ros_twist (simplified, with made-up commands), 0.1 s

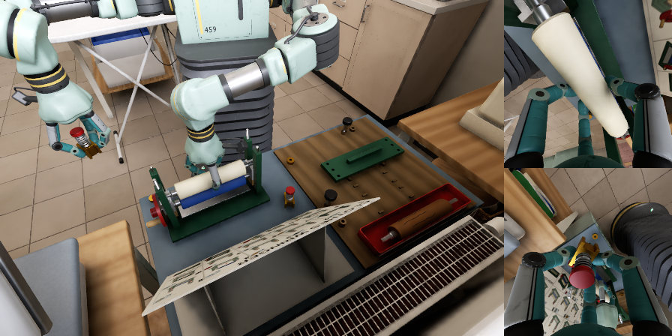R 476 -331 979, 0 0 -100, -70 71 0, 20, tips 0 -28 146, 9 9 142, -8 9 142. L 491 -87 840, 1 -1 -100, 94 33 0, 37, tips 0 36 146, 14 -17 142, -14 -17 142. Base. Camera 938 -23 1369, -66 7 -75, 13 99 -2

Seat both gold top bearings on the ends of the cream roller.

right_twist: {linear: {x: 0.000, y: 0.000, z: 0.000}, angular: {x: 0.00, y: 0.00, z: 0.00}}
right_gripper: {position: 0.005}
right_thumb: {thumb_x: 0.000, thumb_y: 0.000, thumb_z: 0.000}
right_index: {index_x: 0.000, index_y: 0.000, index_z: 0.000}
right_middle: {middle_x: 0.000, middle_y: 0.000, middle_z: 0.000}
left_twist: {linear: {x: -0.002, y: 0.001, z: 0.005}, angular: {x: 0.00, y: 0.00, z: 0.00}}
left_gripper: {position: 0.072}
left_thumb: {thumb_x: 0.000, thumb_y: 0.067, thumb_z: 0.005}
left_index: {index_x: 0.078, index_y: -0.045, index_z: 0.009}
left_middle: {middle_x: -0.078, middle_y: -0.045, middle_z: 0.008}
cmd_vel: {linear: {x: 0.000, y: 0.000}, angular: {z: 0.00}}
